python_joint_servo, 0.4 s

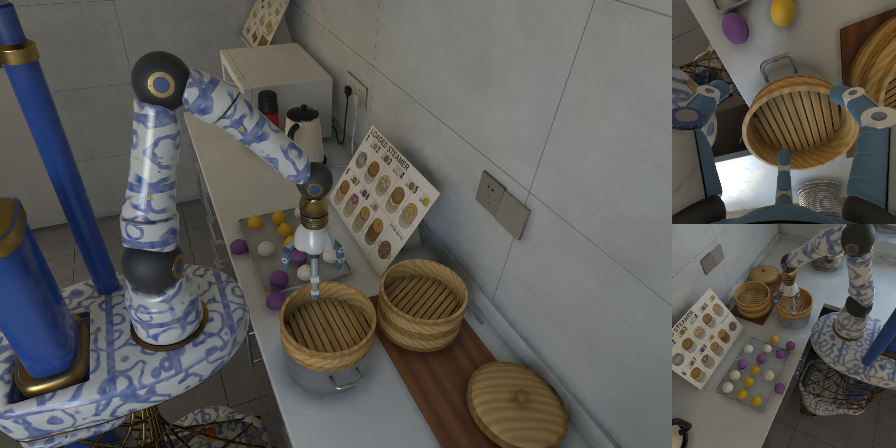R joints -58 16 -64 129 19 45 30, 385 -5 204, -1 -2 -100, 66 -75 1, 118, tips 0 -73 147, 55 32 147, -55 32 146. Torso joints 580. Base. Camera 121 -741 968, 31 72 -62, 93 -37 3
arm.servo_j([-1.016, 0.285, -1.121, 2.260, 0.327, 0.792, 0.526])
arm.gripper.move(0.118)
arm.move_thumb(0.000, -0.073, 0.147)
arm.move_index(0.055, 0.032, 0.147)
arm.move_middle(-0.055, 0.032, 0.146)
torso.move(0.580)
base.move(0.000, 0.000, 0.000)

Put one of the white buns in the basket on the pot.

arm.servo_j([-1.175, 0.355, -0.984, 2.269, 0.426, 0.732, 0.704])
arm.gripper.move(0.082)
arm.move_thumb(0.000, -0.057, 0.147)
arm.move_index(0.038, 0.022, 0.147)
arm.move_middle(-0.038, 0.022, 0.146)
